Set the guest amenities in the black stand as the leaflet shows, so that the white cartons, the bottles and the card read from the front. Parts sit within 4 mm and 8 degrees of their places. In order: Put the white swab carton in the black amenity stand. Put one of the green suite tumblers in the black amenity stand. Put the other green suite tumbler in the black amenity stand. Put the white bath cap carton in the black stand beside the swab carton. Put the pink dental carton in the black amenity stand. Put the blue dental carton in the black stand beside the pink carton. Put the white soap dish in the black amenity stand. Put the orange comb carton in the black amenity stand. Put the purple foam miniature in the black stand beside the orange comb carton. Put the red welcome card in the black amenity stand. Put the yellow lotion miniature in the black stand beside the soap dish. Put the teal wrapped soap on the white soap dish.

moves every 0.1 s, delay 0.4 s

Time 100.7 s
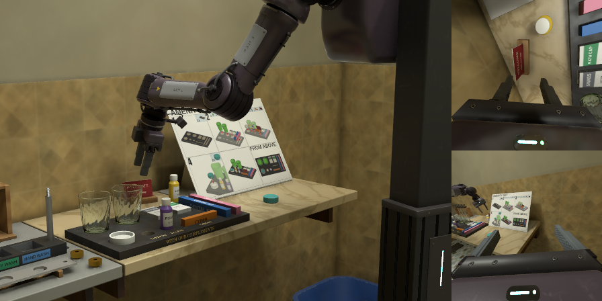C511 R642563748405507529529503596110e705488693 L436597692472595515542526413054e499536613

hold
hold
hold
L499506499e495497500
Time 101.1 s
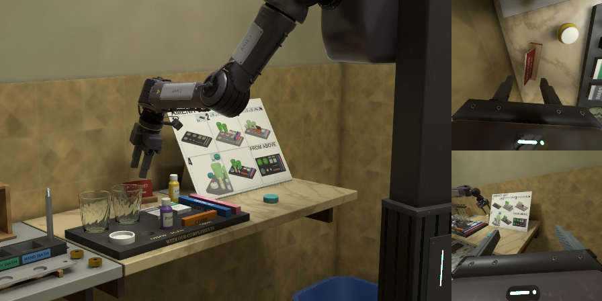C511 R642563748405507529529503596110e705488693 L435599695472595515547527416054e498535615

L499513499
L499518499
L500520499
L500519499
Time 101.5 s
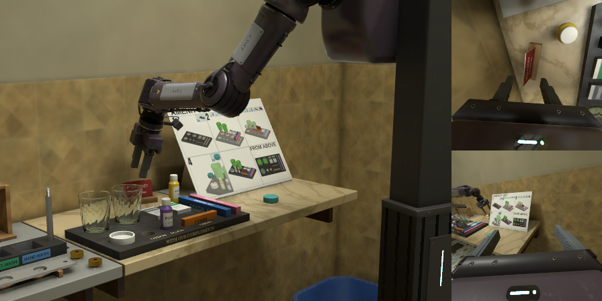C511 R642563748405507529529503596110e705488693 L435600696472595515547527416054e497535615

L500516499
L500512499
L500509499
hold
